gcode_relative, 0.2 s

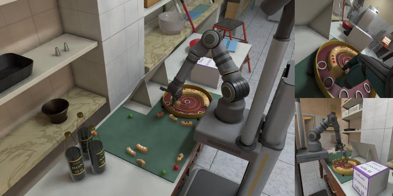R 393 -89 80, 21 -3 -98, -15 -99 0, 13, tips 13 20 104, 12 56 105, 5 37 53. Base. Camera -60 1059 1045, 39 -69 -61, -87 -49 0

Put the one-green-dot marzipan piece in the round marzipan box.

G91 G1 X-6.2 Y-15.3 Z-4.4 A-0.1 B-0.1 C-3.4 S0.3
M100 (thumb) -1.0 -0.1 0.1
